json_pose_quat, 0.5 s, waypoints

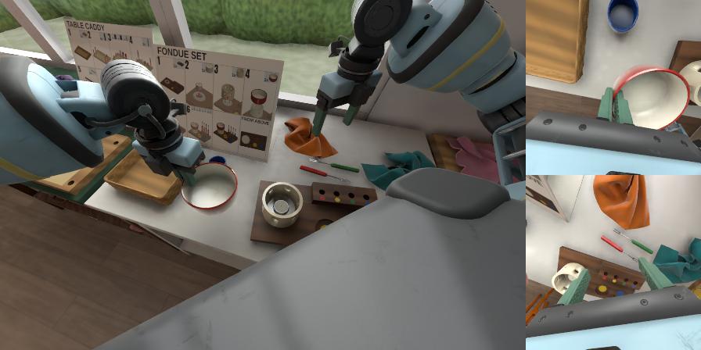R 434 -338 194, 0 0 -100, 0 -100 0, 86. L 476 27 131, 0 1 -100, -68 -73 0, 6. Base. Head -26 54. Camera 193 -31 472, 52 -25 -81, -43 -90 0
{"right": {"position": [0.434, -0.338, 0.194], "rotation": [0.000, 1.000, -0.001, 0.001], "gripper": 0.086}, "left": {"position": [0.476, 0.027, 0.131], "rotation": [0.002, -0.930, 0.367, 0.002], "gripper": 0.006}, "base": [0.000, 0.000, 0.000], "head": [-0.449, 0.949]}

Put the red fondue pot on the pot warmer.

{"right": {"position": [0.434, -0.338, 0.193]}, "left": {"position": [0.445, -0.045, 0.164], "rotation": [-0.001, -0.930, 0.367, 0.003], "gripper": 0.000}, "head": [-0.448, 0.948]}
